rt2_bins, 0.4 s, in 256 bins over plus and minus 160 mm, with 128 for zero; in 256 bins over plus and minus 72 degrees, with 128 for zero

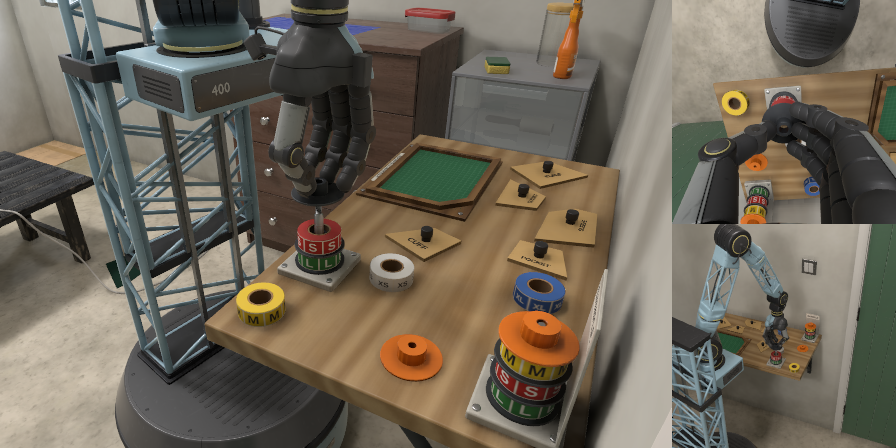R 448 -122 145, -5 0 -100, -9 100 0, 19, tips 0 -22 176, 30 16 178, 0 21 179, -30 16 178. Camera 834 -524 400, -57 64 -51, 75 66 0

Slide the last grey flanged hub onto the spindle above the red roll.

0 127 129 109 128 128 128 247 128 128 128 128 128 128 128 128 128 128 128 128
